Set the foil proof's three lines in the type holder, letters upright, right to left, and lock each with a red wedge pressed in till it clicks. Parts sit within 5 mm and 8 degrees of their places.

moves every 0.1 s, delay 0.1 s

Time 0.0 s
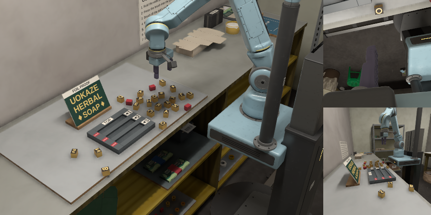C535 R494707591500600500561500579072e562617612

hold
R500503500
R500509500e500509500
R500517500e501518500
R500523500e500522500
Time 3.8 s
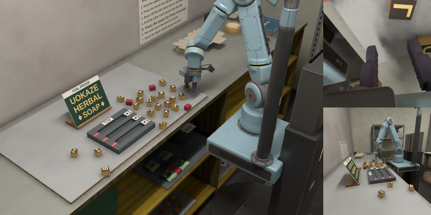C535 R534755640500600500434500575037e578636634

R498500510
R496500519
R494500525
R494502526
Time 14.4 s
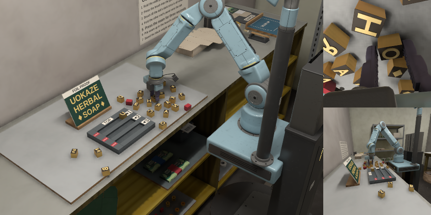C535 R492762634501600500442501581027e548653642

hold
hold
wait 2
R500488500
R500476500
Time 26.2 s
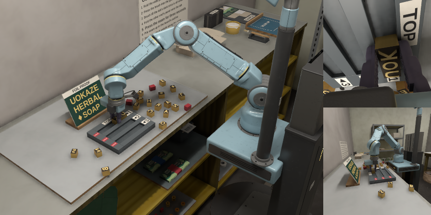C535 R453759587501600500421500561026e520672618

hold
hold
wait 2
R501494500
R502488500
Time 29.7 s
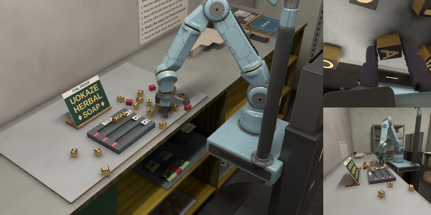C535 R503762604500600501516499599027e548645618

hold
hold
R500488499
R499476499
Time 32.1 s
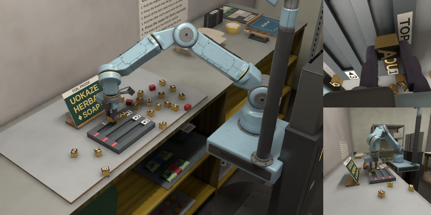C535 R450751583502600501421501561026e519672614

R500511500500500501500
R500508500
R500508501
R500508501
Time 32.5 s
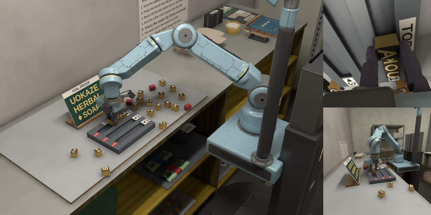C535 R450756583500600501421500561026e518674615

R500506501
R501503501
hold
R500500500
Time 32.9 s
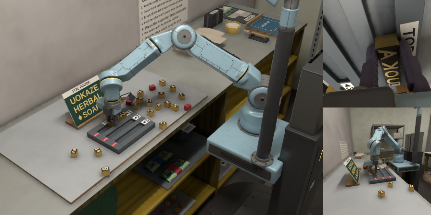C535 R450759583500600501421500561026e517675615

hold
hold
R500500500500500500510
R500500500500500500506
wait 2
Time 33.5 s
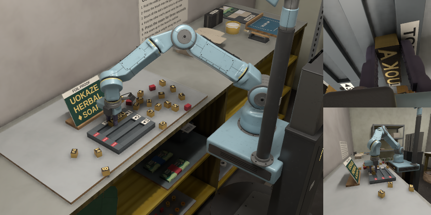C535 R450759583500600500421500561032e517675615

hold
hold
R500494500
R500489499
R500486495500501500500
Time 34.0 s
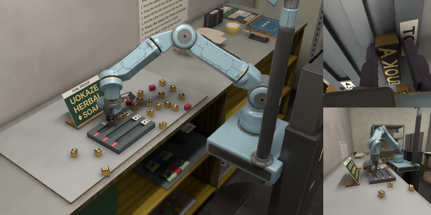C535 R450757583500600501421500561032e517674615

R498488490500502500505
R495492480500505500500
R492496469500507500500
R490499456500509500500
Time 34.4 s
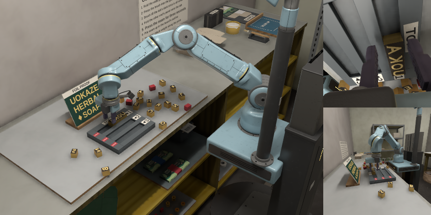C535 R448752577500600500424500565037e518673611

R488500448500511500500
R487502445500513500500
R487505447500512500500
R489507454500510500500
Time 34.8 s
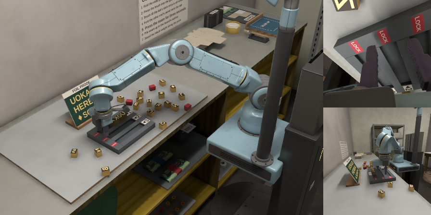C535 R443753555501600500437500577037e513681595

R491509463500508501500
R494508477499505501500
R497506488499503500500
hold
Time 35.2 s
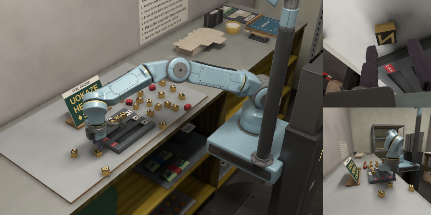C535 R440756541500600500445500583037e510691581

hold
hold
hold
R499506500
R499511500501499500500
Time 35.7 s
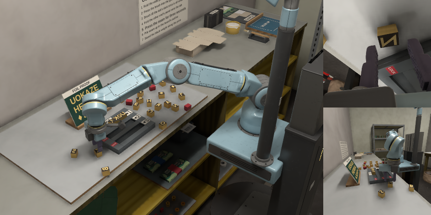C535 R440757540500600500445500584037e510693580

R499514500
R500512499
R501508500
hold
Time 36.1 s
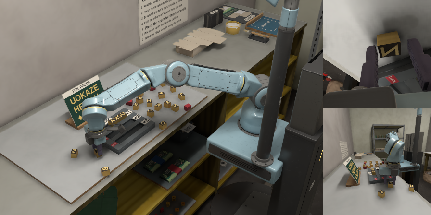C535 R440762540500600501445500583037e509695580

hold
R500500500500500500463
hold
hold
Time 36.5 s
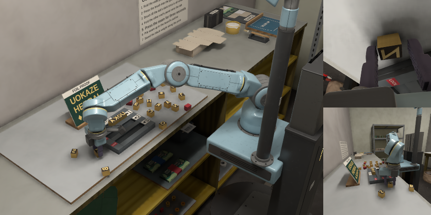C535 R440762540500600501445500583037e509695580

hold
hold
hold
hold
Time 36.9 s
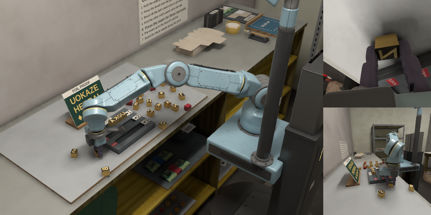C535 R440762540500600501445500583026e509695580

hold
R500488499
R500476500
R500471501500502500500
R500475503500505500500
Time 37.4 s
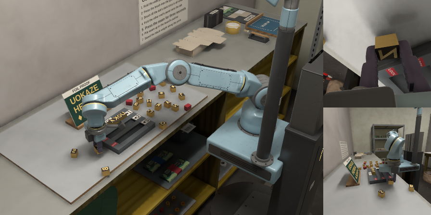C535 R440756540500600501445500584026e510693580

R500482507500513500500e502492506
R500489511500521500500
R500496516499529500500
R501498519500536500500
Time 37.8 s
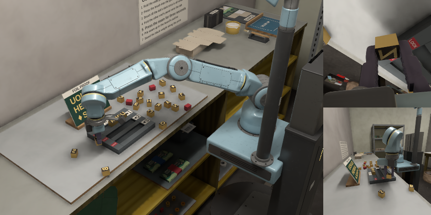C535 R440749544500600500467500594026e511690581

R501499521500539500500
R500500520500539500500
R501500521500539500500
R501500521500539500500
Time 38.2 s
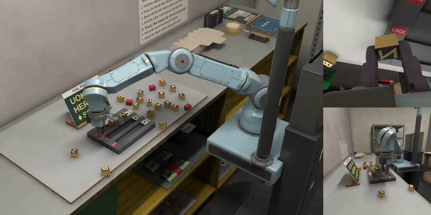C535 R440749554500600500531500595026e513683587

R501499521500540500500
R501499521500540500500
R501499520500540500500
R501500520500539500500e503493509
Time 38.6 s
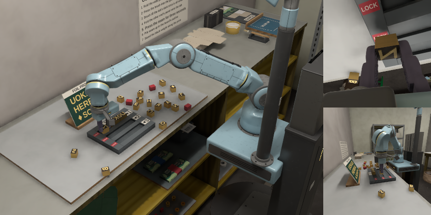C535 R440749562500600500575500566026e514680590

R501500520500539500500
R501499521500539500500
R501499521500539500500
R500500521500539500500
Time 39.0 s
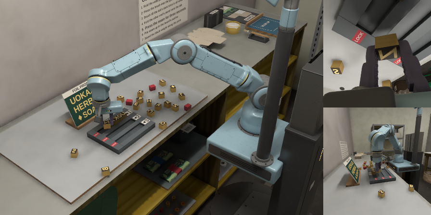C535 R441749571500600500599500513026e516676593

R500501521500539500500
R501502519500538500500
R501503517500532500500
R501504513500525500500
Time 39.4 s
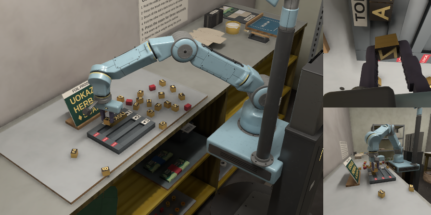C535 R441750579500600500590500457026e517674594

R500504508500516500500
R500502504500508500500
hold
hold
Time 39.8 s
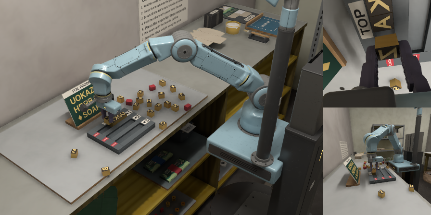C535 R441751582500600500579500439026e517674594

hold
R500506500499500500500
R500512500
R500513501
R500509500
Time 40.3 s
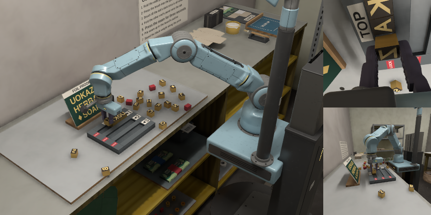C535 R441754583500600500579500439026e517675594

R500507501
R501507501
R501506501500501500500
R500504500
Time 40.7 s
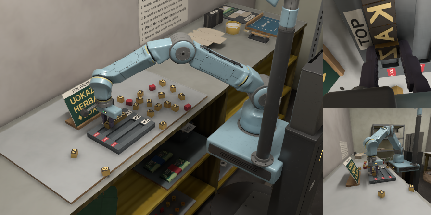C535 R441758583500600500579500439026e516676594

hold
hold
R500501500500500500510
R500501500500500500506
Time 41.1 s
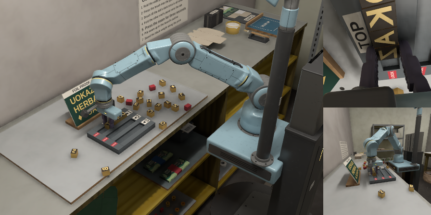C535 R441759583500600500579500439026e516677594

hold
hold
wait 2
R500494500
R500488501
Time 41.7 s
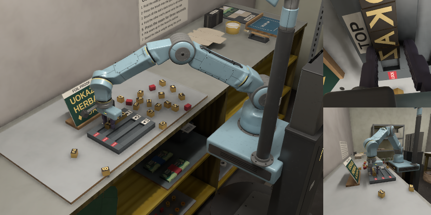C535 R441759583500600500579499439032e516676594

R501486502500497500500
R503488504500493500500
R507491509500485500500
R511495514500477500500e507488518
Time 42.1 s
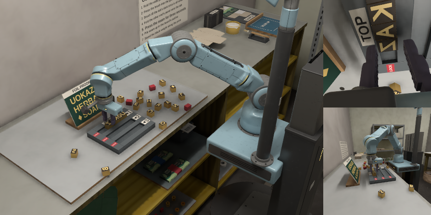C535 R442753584500600500583499445032e518673596

R515498519500469500500
R518499522500464500500
R520499523500461500500
R520500524500460499500
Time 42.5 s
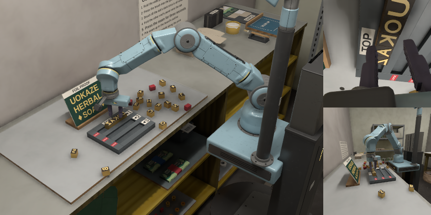C535 R448752592500600500599500483032e521668604

R520501524500460499500
R519500524500460500500
R520500524500460500500
R520500524500460500500
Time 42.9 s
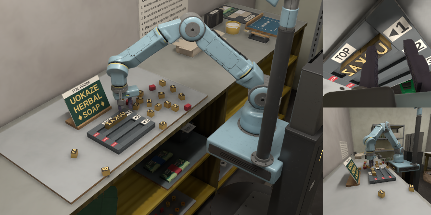C535 R456753602501600500591500542032e527662615

R519502523500460500500e513493527
R519504523500461500500e512495527
R516507520500467500500e509498522
R513509515500474500500
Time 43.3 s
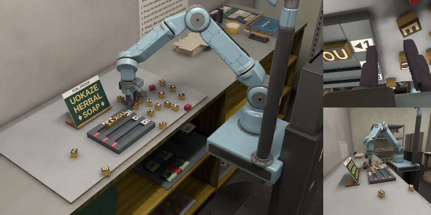C535 R465753612500600500551500586032e532659626

R508508510500484500500
R504505505500492500500
R501503501500497500500
hold
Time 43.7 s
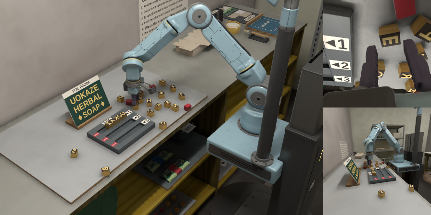C535 R469756617500600499526500597032e534659631

hold
hold
R500503501501500500500
R500506501
R500509500
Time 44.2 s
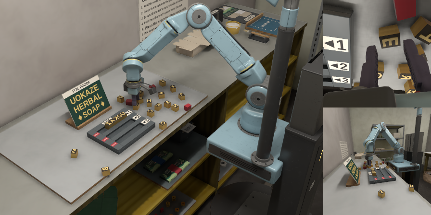C535 R469758617500600500525500597032e534660631

R500510500500501500500
R500510500
R500508500
hold
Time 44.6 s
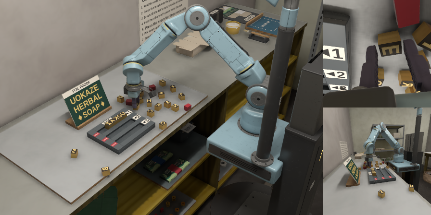C535 R469761617500600500526500597032e532661631

R500501500
R500500500500500500468
hold
hold
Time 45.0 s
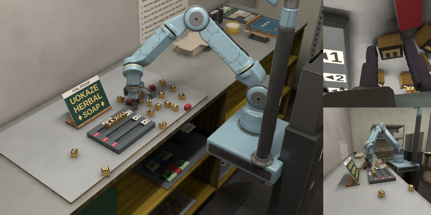C535 R469762617501600500526500597029e532662631

hold
hold
hold
R500488500
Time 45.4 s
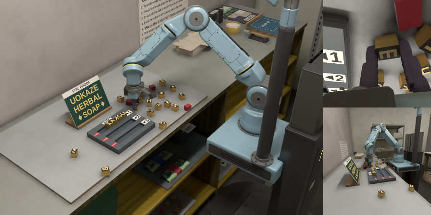C535 R469762617501600500526499597026e532662631

R500477499
R500472498500502500500
R497474496500505500500
R492481491500513500500
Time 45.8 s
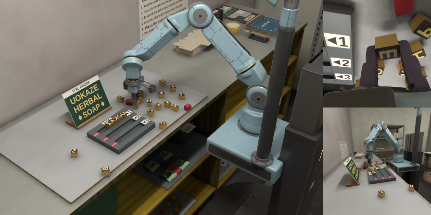C535 R468753617501600500528500596026e535658630

R488490486500521500500
R483496479500530500500
R480499475500536500500
R477500472500539500500
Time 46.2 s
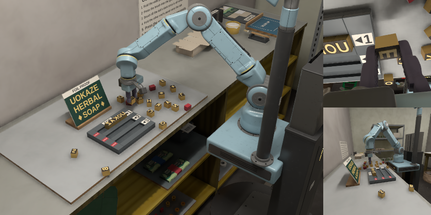C535 R463749609501600500561500579026e533658624

R478500473500540500500e484512477
R478499472500541501500
R477500472500541501500
R477500472500540500500
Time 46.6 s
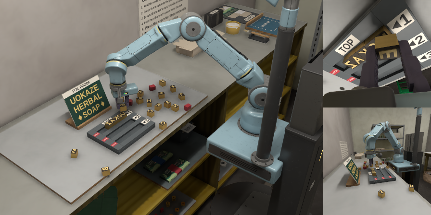C535 R453749597500600500595500530026e526663613

R478500472499540500500
R478500472500541500500
R479502474500539500500
R482504477500533501500
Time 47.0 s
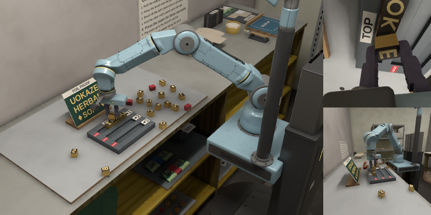C535 R443749585501600500595499470026e519670600

R486504483500526501500
R491504489500516500500
R495503495500508500500
R498501498
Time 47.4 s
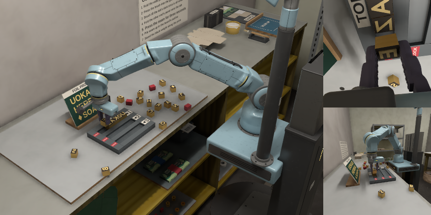C535 R438751578501600500580500441026e515678592

R500500499499501500500
hold
R500499501500500500500
R500500501
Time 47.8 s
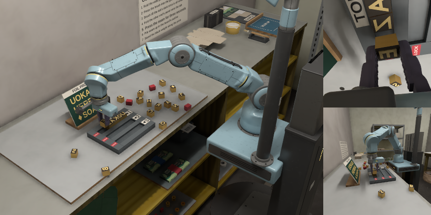C535 R438752578500600499579499439026e515678592

R500505501
R500510501
R500511501
R500509500
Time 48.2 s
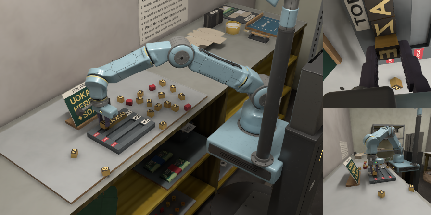C535 R438754578500600500579500439026e514679592

R500508500
R501508501
R501506501
R501503501
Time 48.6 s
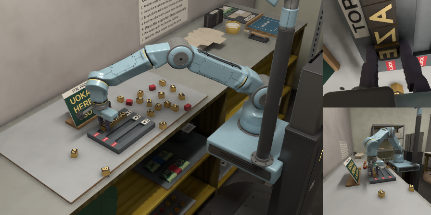C535 R438758579500600500579500439026e514680592

R500501500
R500500500
hold
hold
R500500500500500500510
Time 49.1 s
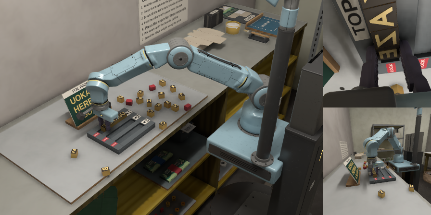C535 R438759579500600500579500439026e513681592

R500500500500500500506
hold
hold
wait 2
R500494500
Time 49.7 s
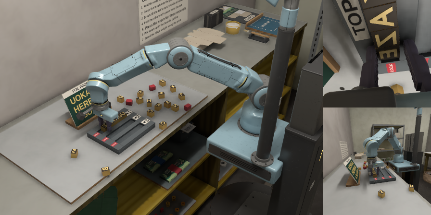C535 R438759579500600500579500439032e513681592

R500489501
R501486502500497500500e503494505
R504489505500493500505e504491508
R510492510500486500500e508485511
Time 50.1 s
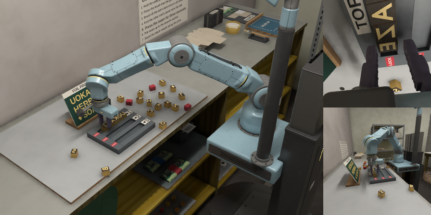C535 R439754580500600500582499443032e515678594

R517495516500477500500e511481516
R522498522500469500500e514478522
R526499526500463500500e517476526
R529499527500460500500e518477528
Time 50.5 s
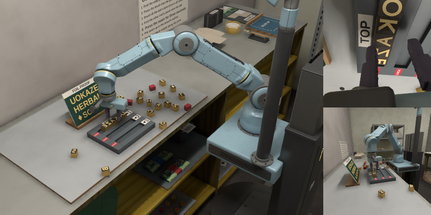C535 R448752589500600499599500484037e521668603

R529500527500459500500e518480528
R528500527500459500500e518482528
R528500527501460500500e518484528
R529500527501460500500
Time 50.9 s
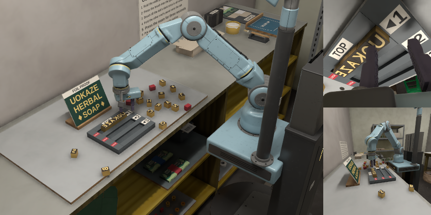C535 R458752599500600499593501537037e527662612

R529500528500459499500
R529500528500459499500
R528500527500460500500
R528502526500460500500
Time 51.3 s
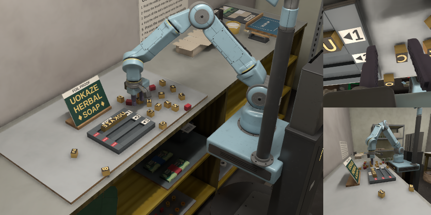C535 R471752611500600500554500584037e536656624

R527504526500462500500
R523507523500467500500
R519508518500474500500
R512508511500483500500
